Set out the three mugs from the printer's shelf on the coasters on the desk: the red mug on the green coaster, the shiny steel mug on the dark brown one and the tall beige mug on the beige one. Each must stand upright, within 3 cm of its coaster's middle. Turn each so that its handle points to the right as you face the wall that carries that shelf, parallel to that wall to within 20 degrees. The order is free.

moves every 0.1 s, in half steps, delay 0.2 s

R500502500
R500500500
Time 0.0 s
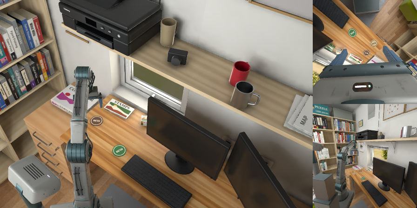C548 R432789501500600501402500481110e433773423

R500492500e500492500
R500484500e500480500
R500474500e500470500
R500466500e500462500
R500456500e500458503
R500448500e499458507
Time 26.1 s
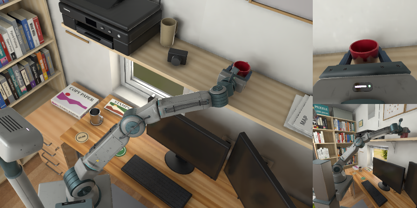C548 R609705490558507581581500442071e493732432

R499470499
R499476499
R499488499
hold
hold
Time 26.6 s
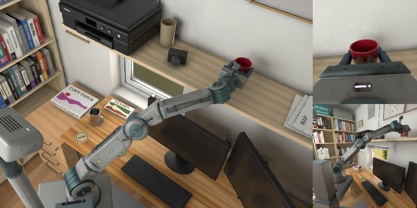C548 R609700490558507581581500442071e497735430

hold
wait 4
R495490469500510500500
R494478438501522501500
R484468407503530500500
R481472389500536500500
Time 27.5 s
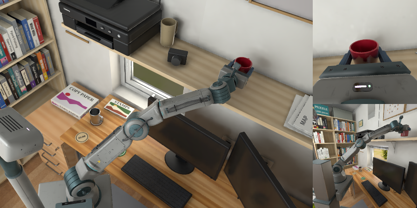C548 R610699488560507580580500440071e495734430

R480482375499542501500
R476488368499546501500e404446487
R472498370500548500500e407454484
R472514376500548500500e412460478
R473538390500548500500
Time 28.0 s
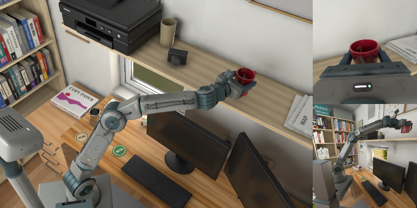C548 R605693460582507556556500417071e472718427

R472560405500546500500
R471576434499542501500
R471588455500540503500
R466592481500538500500e465488458
R459594495500536500500
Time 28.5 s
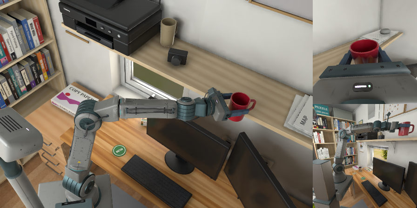C548 R596705432599507515515500401071e449708417

R452594508500534500500
R446598524499534501500
R440600537500534500500
R433600545500532500500
R429598552500528500500
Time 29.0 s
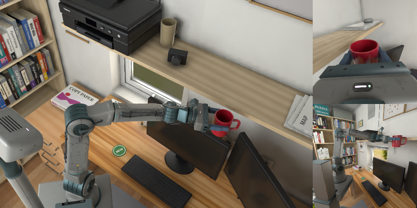C548 R584729433598507484484500401071e445707414

R430596558500524500500
R428592562500520500500
R427592564500518500500
R426590562500516500500
R426590562500516500500
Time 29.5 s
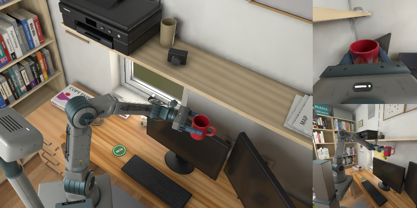C548 R568751445593507464464500407071e445709425

R424590561500514500500
R423592562500510500500
R423590560500510500500
R423590560500508500500
R423590560500508500500
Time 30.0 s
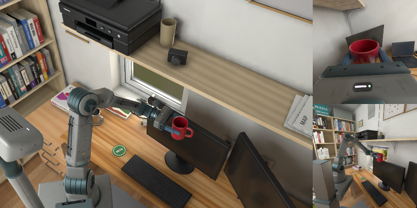C548 R548774461588507453453500412071e442716444

R422590557500506500500
R422590554500506500500
R421590553
R421592553501504501500
R422592551
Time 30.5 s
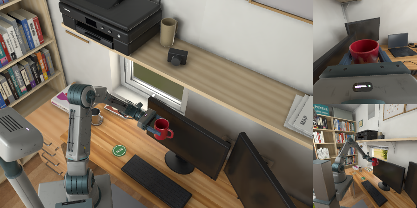C548 R528797475585507448448500415071e436728464

R423594550500502500500
R423594547
R423594547
R423594544
R424598542e456582541
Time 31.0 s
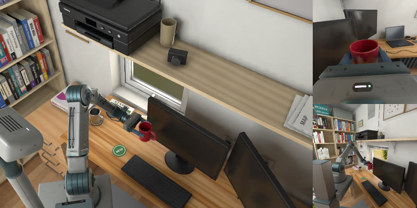C548 R506823490584507446446500416071e426749482

R424600542e457586536
R426600541501498499500e462588533
R428600538500496500500
R432598534500496500500
R438596530500496500500
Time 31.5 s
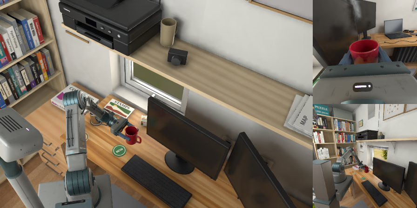C548 R488846500584507446446500416071e417767490

R446590527500496500500
R456584522500496500500
R464574516
R471568512500498500500
R483560507500498500500
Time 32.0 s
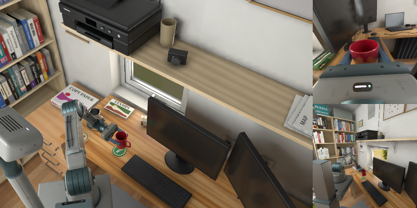C548 R473870507586507449449500414071e411790494

R492554503
R499544501
R501532499
R501518499
hold
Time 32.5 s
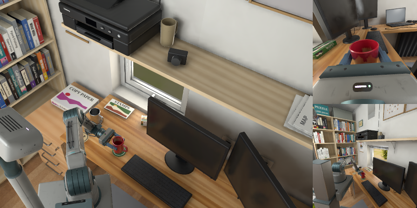C548 R468885509586507450450500414071e410805495

R500506500
hold
R500506500501500501539
hold
hold
hold
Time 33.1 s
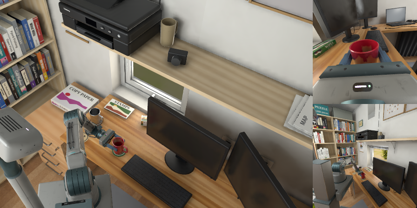C548 R468887509586507450450500414079e410807495

hold
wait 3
R501502501
hold
hold
hold
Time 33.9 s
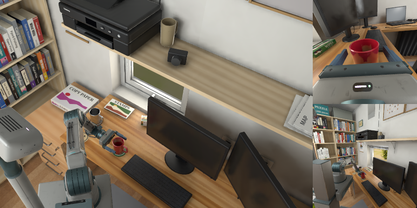C548 R468887509586507450450500414110e410807495

R471500517
R438496536
R418480553499494499500
R424460555498488496500
R456422549499476489500
R494388537498468485500
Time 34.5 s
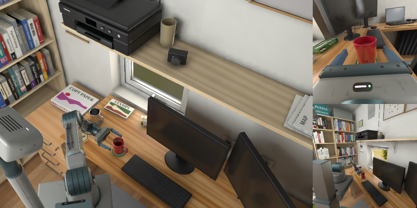C548 R456884517588506452452500412110e404809493

R520368526496464483500
R532366518496464483500
R536368511496466483500
R539368505495470485500
R538370502492470488500
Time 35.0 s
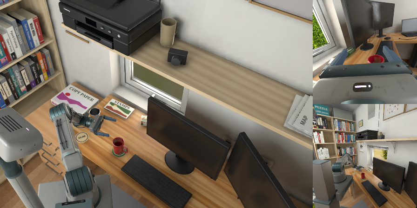C548 R457854525598493479479503402110e394782487

R538372499492472488500
R537372495492472491500
R536374492494474492500
R536374489493474493500
R535376488491474495500
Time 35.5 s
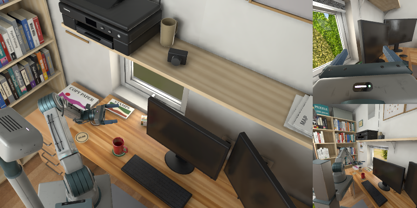C548 R467820525598483506506497400110e393753474

R535376485491474495500
R534376483491474498500
R533378481492474500500
R533378478493472502500
R535382475493472502500
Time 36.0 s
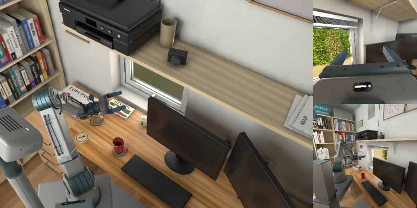C548 R476787522593481530529489405110e404725451

R535384473493470505500
R536390468495468506500
R536394465496466507500
R533396463497464506500e634494314
R533392460497460506500e623520309
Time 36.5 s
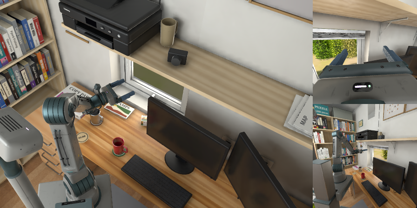C548 R485756515583487555553485417110e435706411

R536388460499458504500e607542317
R538390464500456503500
R541404475499456501500
R539414487496458502500
R537424498493462505500
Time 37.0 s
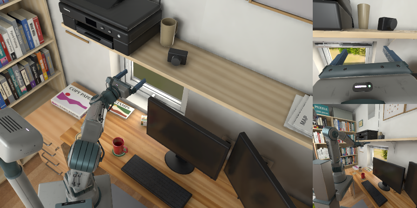C548 R494728505558492581580486441110e460716369

R533432508492466506500
R532440524491472508500
R530444538489476509500
R535446560484484512500
R541448580481490515500
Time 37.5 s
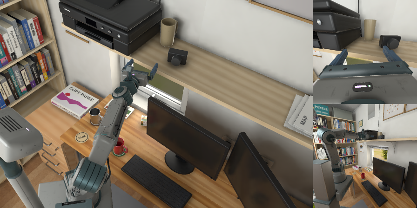C548 R503710505534499594593487466110e460717365

R542456591481496515500
R545460588485502514500
R545462570489504512500
R540464554495500509500
R536472540499496507500
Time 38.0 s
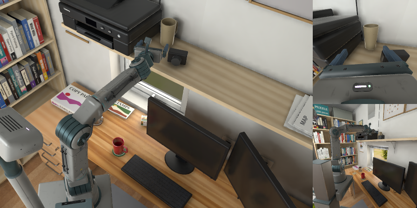C548 R515697526526519595597495474110e439707413

R537480528502496504500
R525488514503498503500
hold
hold
hold
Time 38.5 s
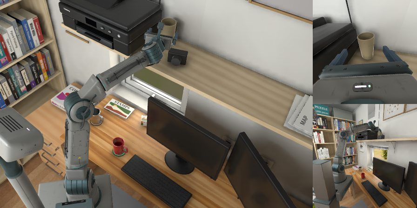C548 R523691535523521595597500477110e441711432

hold
hold
R509502511504492498491
R518502524507484498500
R527508548507484498500
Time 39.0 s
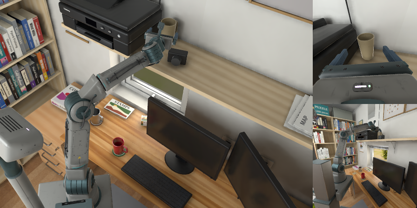C548 R523691535523521595597500477110e441711432

R525512565507488498500
R514512571
R511512569
R508510560
R506510551
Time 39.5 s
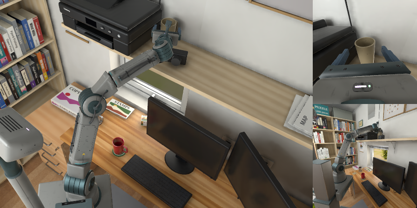C548 R528693549513516598599500487101e454720448

R504506541
R503506530
R502504515
hold
R499500499
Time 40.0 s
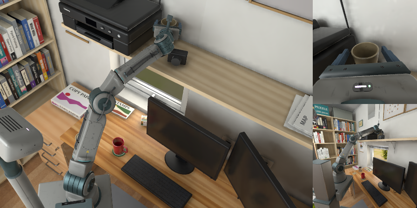C548 R529694560513516598599500487101e459725454

hold
R500502500500500500460
R500502500500500500460
R500502500500500500460
R500504500500500500460
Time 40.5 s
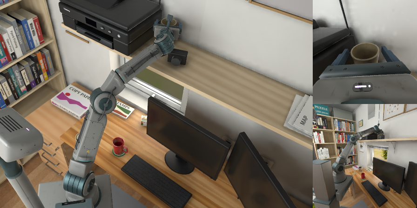C548 R530695560513516598599500487099e460726454

R500502500500500500490
R500494500500500500490
R499486501500500500490
R499474499
R497472497
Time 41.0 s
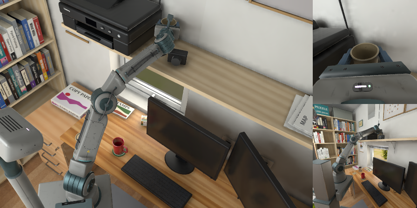C548 R530694561513516598599500487075e461726455

R498478496
hold
R499498499
hold
R497500497
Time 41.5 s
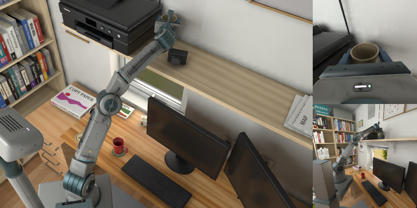C548 R530689560513516598599500487075e466729455

R492492482501504499500
R482482463501510499500
R465476440500516500500
R453480420500518500500e393436437
R444484404500514500500e395434404
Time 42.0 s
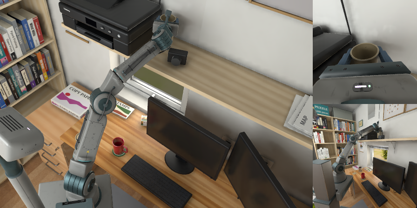C548 R527687556517515597598500483075e460725453

R436488395500508500500e424436360
R430494392499498501500e464444331
R429506396499486501500
R429522402499476501500e542484312
R425532404499472501500e555506321
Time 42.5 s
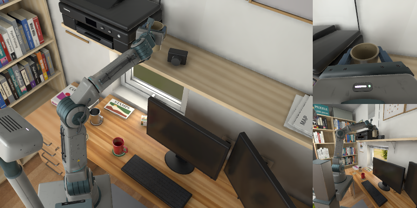C548 R510684529522515596597500478075e439707413

R419542401500472500500e543522338
R411554407500476500500
R411570423500482500500
R414584440500486500500
R426602466500494500500
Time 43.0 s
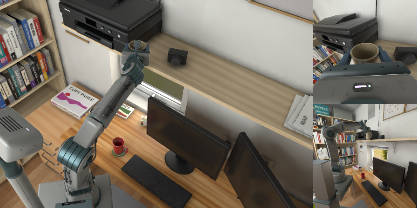C548 R491694507503515599600500497075e448710378

R440616492500500500500
R451622518499508499500
R460622536499512501500
R464612546499518501500
R467604551499522501500e538488550
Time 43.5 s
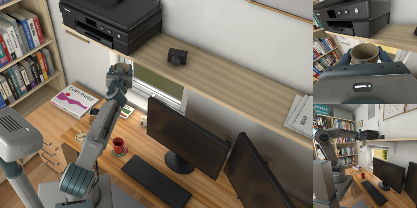C548 R475722503503515599600499497075e452718359

R468596557499528499500e513472576
R464594562499532499500
R461596564500538500500
R458598565500540500500
R455600565500540500500
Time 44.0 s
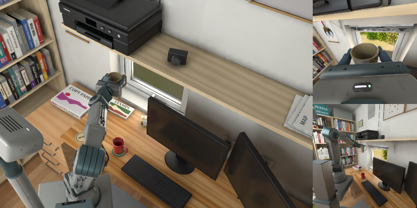C548 R466748518525516596597500475075e459714374

R455602565500540500500
R454604558500538500500
R449606548500538500500
R444608536500538500500
R439610529500536500500
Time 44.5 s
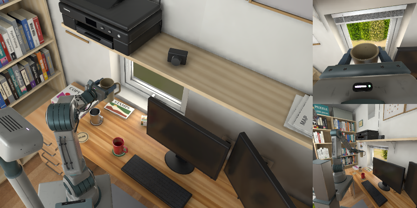C548 R452777535559515579580500440075e422709423

R437612522500536500500
R437612513500536500500
R434612508500534500500e394598577
R432612504500534500500e403604566
R431610500500534500500
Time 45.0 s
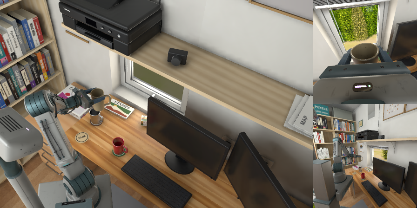C548 R438803540580516558559500419075e397725446

R433612497500532500500
R436614494500532500500
R434616492500530500500
R437614492500528500500
R443610492501526499500
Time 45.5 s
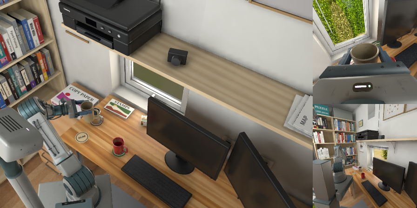C548 R420833539593516532532500405075e377753462

R451602491501524499500
R457594491500520500500
R466584493500514500500
R476576494500510500500
R484566497500506500500
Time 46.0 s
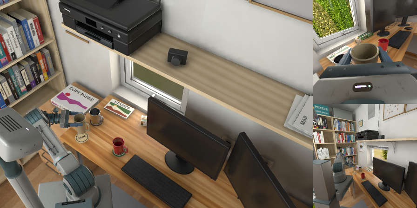C548 R407860537598516511511500401075e372784473

R491558498
R497546500
R501536501
R501520501
hold
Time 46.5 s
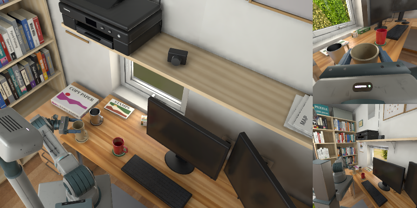C548 R404875536599516507507500400075e372803475

hold
R501508501499500501526
hold
hold
hold
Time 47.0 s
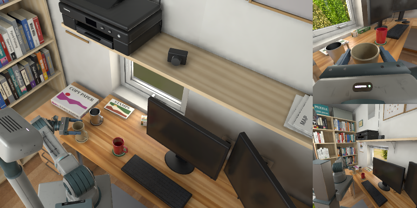C548 R404877536599515507507500400101e373805475

hold
hold
R480500498
R457494497
R432478495
R416460495
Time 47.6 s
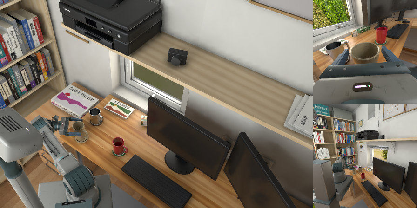C548 R403876536599516507507500400101e372805475

R405436493
R405422493
R423430493
R449452494
R474478499
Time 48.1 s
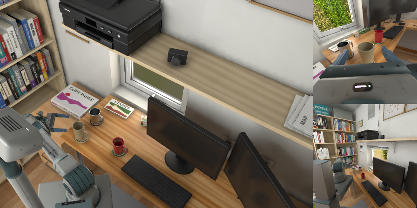C548 R381864535598516507507500400101e367806471

R492494500
hold
hold
hold
hold
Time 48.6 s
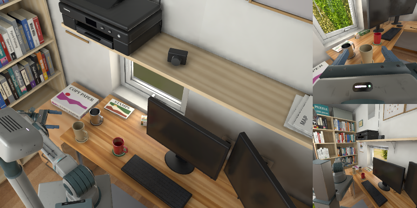C548 R374857534599516507507500400101e366807469

hold
hold
hold
hold
hold
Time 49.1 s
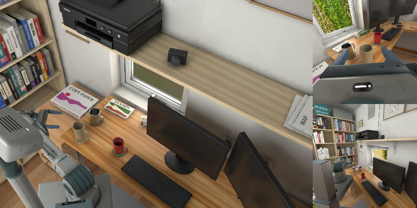C548 R374857534599516507507500400101e366807469

hold
hold
hold
hold
hold
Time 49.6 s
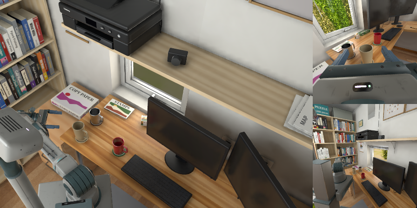C548 R374857534599516507507500400101e366807469

done
